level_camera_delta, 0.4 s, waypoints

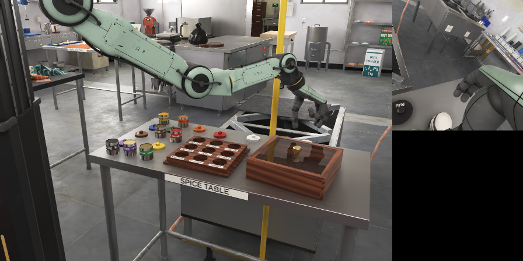R 416 437 1216, 0 100 0, 99 0 16, 68, tips 20 12 149, 31 99 150, 8 100 150, -14 48 80. Base. Camera 558, 0 36 93, 100 0 0

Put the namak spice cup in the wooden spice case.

R500523498500500500501t500500500i500500500m500500500r500500500 B500500500
